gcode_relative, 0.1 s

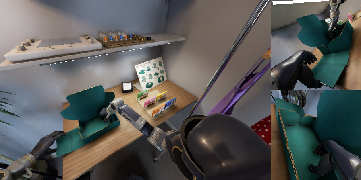R 556 -56 17, -1 0 -100, 76 64 -1, 41, tips 15 17 125, 21 72 125, 4 74 125, -12 76 121, -27 78 109. L 542 237 36, 39 -36 -85, -60 60 -53, 66, tips 9 -4 124, 21 -85 125, 4 -85 126, -12 -87 121, -27 -88 109. Base. Camera 101 -42 652, 66 -40 -64, -52 -86 0

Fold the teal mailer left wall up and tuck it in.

T1 G91 G1 X0.0 Y0.0 Z0.0 A0.0 B0.0 C0.0 S44.0
T2 G91 G1 X-0.8 Y-10.5 Z6.5 A0.6 B0.7 C-2.6 S60.7
T2 M100 (thumb) 0.7 -1.4 -0.1
